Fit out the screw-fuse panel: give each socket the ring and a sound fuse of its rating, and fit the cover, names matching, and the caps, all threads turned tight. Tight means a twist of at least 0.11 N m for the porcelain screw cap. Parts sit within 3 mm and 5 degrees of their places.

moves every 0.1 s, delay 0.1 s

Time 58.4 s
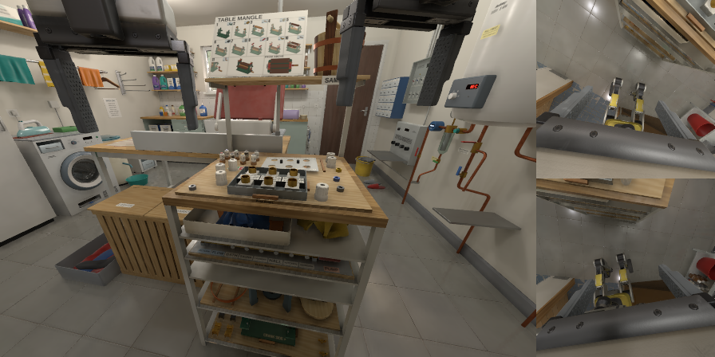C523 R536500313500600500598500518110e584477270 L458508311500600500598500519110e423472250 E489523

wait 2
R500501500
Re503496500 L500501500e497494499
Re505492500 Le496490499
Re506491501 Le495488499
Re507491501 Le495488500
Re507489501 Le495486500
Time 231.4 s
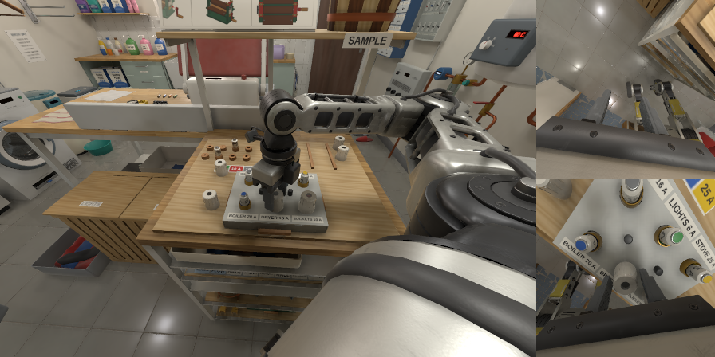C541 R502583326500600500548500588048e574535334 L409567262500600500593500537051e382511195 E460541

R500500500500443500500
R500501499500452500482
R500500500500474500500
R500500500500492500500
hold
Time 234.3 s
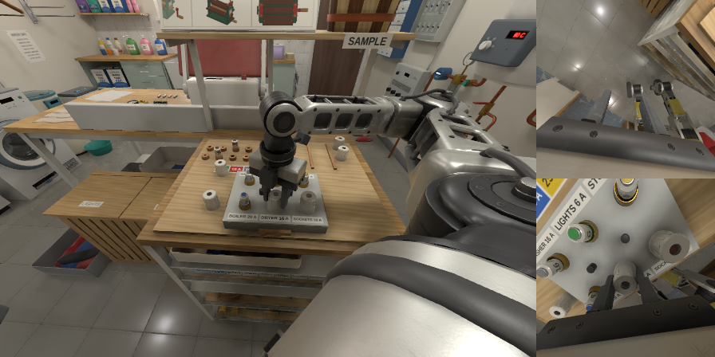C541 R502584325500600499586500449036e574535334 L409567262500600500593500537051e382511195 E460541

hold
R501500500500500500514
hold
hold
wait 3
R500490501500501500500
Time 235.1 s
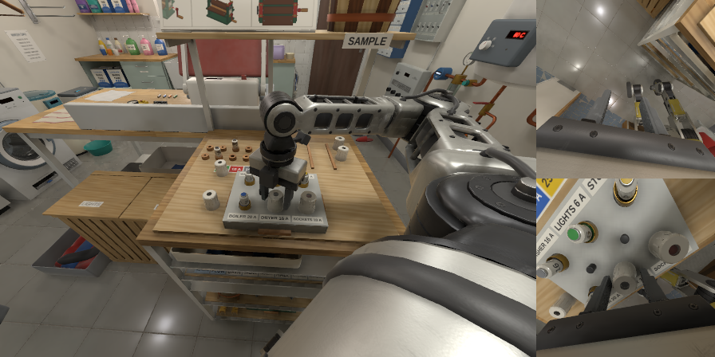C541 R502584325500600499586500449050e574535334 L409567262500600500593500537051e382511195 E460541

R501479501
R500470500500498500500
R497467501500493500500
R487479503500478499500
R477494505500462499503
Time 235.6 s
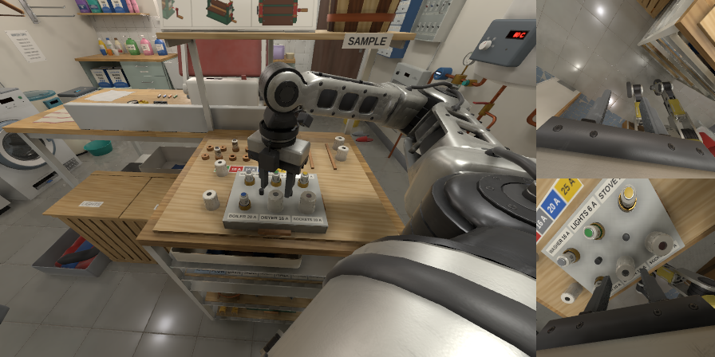C541 R502574326499600499587500451050e572532335 L409567262500600500593500537051e382511195 E460541

R470504506500452500500
R467508506501448500500e468503511
R467509507501446500500
R467509507500446501500
R467509507500446501500
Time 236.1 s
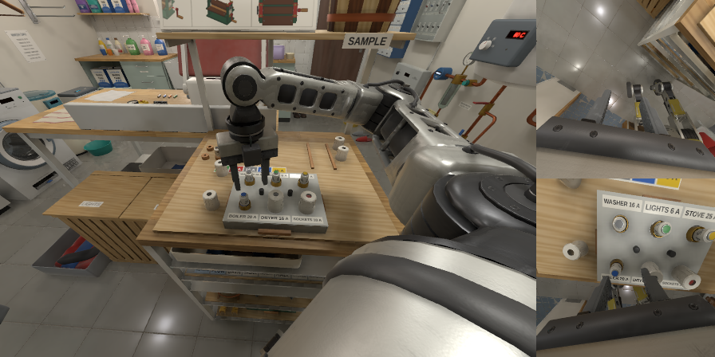C541 R486573329501600500592499539053e555534341 L409567262500600500593500537051e382511195 E460541

R467509507500446500500
R467509506500446500500e469503502
R467509506500446501500e473501501
R469509506501448501500e474500500
R472509506501453501500
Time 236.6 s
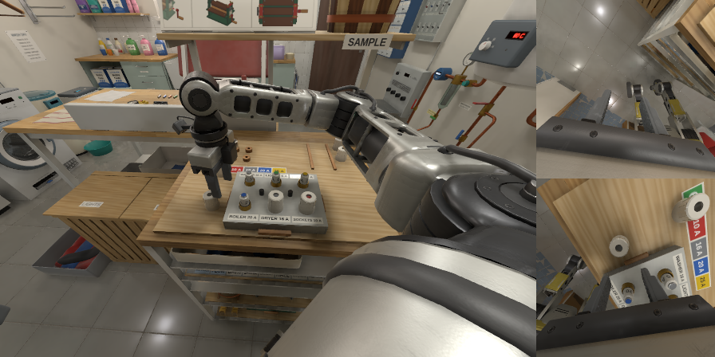C541 R468578333500600499514501599053e538536343 L409568262500600500593500537051e382511195 E460541

R481508504500470501500
R492508501500489500500
R498505500
R500502500
R500500500500500501500
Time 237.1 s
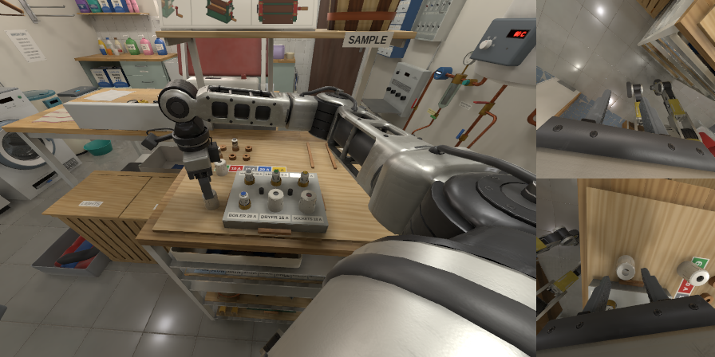C541 R459581334500600500468500595053e530537342 L409567262500600500593500537051e382511195 E460541

hold
R500500500500500500500
hold
R500501500
R499508500500499499500
R498515500
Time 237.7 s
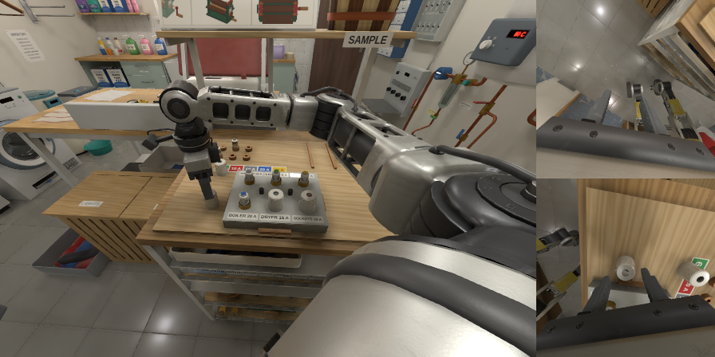C541 R459582334499600500468500595053e530537343 L409567262500600500593500537051e382511195 E460541

R499520500
R500521500
R500514500
R500507500
R500502500
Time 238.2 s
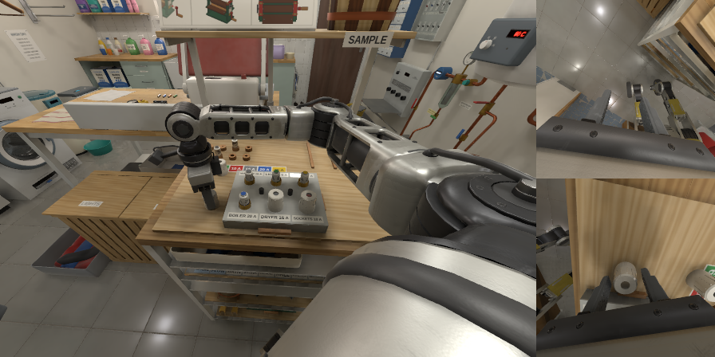C541 R458591334500600500467500594053e530541342 L409567262500600500593500537051e382511195 E460541

hold
R500500500500500500477
hold
hold
hold
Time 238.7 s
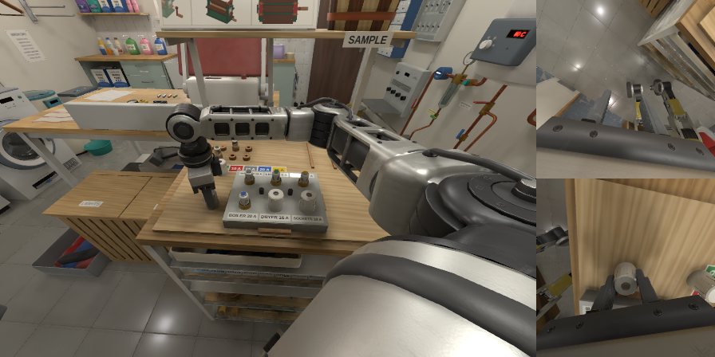C541 R458591334500600500467500594036e530541342 L409567262500600500593500537051e382511195 E460541

R500500500
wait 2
R500494500500491500500
R501487500500479500500
R504480499500465500500
R507476498500452500500
R511475497500447500500e509485502
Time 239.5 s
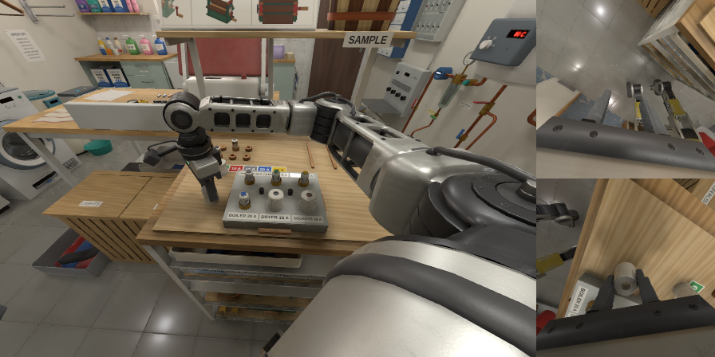C541 R460585334500600500432500573036e530539342 L409567262500600500593500537051e382511195 E460541

R514476496500445500500e512484502
R517479495500445500500
R519482494500445500500
R521483493500445499500
R522485493500445499500
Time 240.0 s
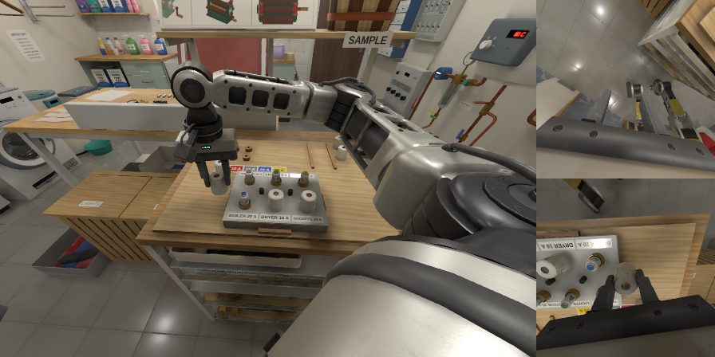C541 R469573331500600500403500477036e537533343 L409567262500600500593500537051e382511195 E460541

R523486493500445500500
R523487493500445500500e521495499
R521495494500449500500e521496498
R518503495500456500500
R511509496499473499500
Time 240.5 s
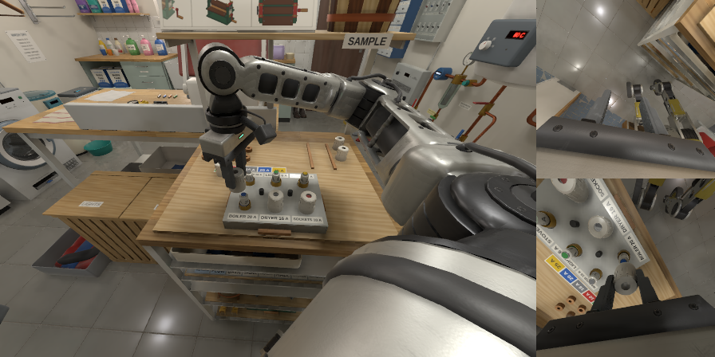C541 R481568328499600501467500406036e548531343 L409567262500600500593500537051e382511195 E460541

R504510498
R501507500
hold
hold
hold
R499507500
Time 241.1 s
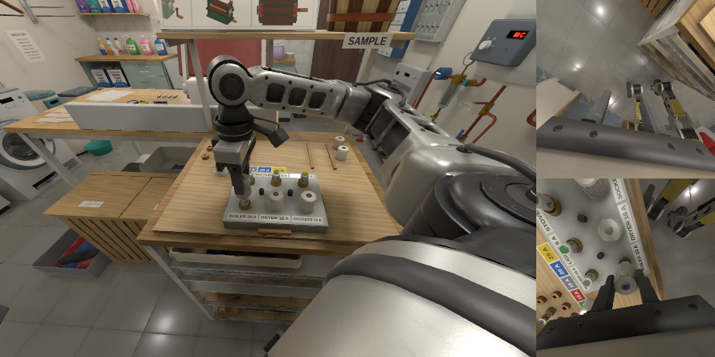C541 R483571327500600500482500402036e551533342 L409567262500600500593500537051e382511195 E460541

R500515500
R500520500
R500520500
R500513500
R500506500
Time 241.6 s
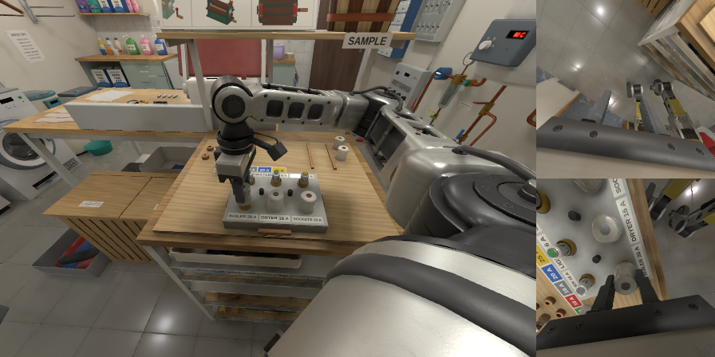C541 R483579327500600500482500402036e552536342 L409567262500600500593500537051e382511195 E460541

hold
R499501500
hold
hold
R499501500500523501500
R499501500500547501500
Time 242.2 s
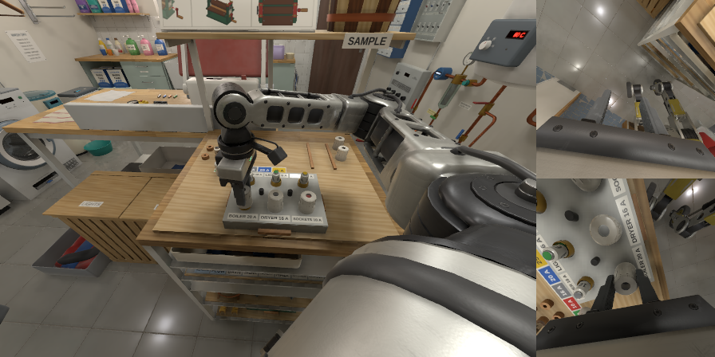C541 R483581327500600500477500403036e552537342 L409567262500600500593500537051e382511195 E460541

R499501500500556500500
R499501500501557500500
R499501500501556500500e499499500
R500501500500556500500
R500501500500556500500
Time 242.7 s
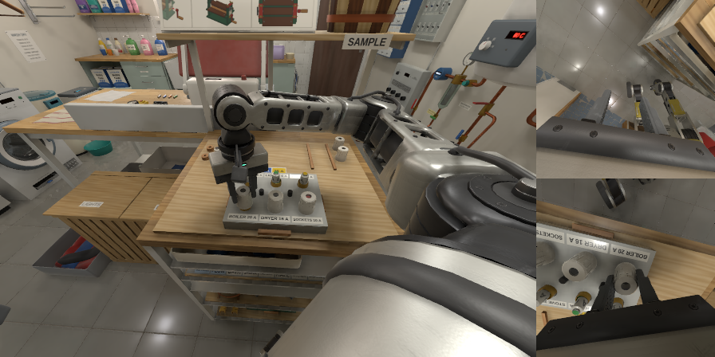C541 R483582327500600500404500471036e552539342 L409568262500600500593500537051e382512195 E460541

R500501500500556500500e498499500
R500501500500556500500
R500501500500556500500
R500501500500556500500
R500501500500556500500
